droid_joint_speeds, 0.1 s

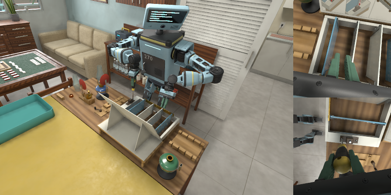R joints 98 3 -83 87 -94 97 -27, 418 62 255, 1 0 -100, 94 35 1, 32. L joints 86 78 -90 132 -135 70 62, 418 362 188, 53 11 -84, 1 -99 -13, 13. Torso joints 502. Base. Camera 1250 805 942, -65 -47 -59, -63 78 7

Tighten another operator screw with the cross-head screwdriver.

[-0.02, -0.04, 0.03, -0.04, -0.06, 0.03, 2.09, 1.00, 0.00, 0.00, 0.00, 0.00, 0.00, 0.00, 0.00, 0.88, 0.000, 0.000, 0.000, 0.00]
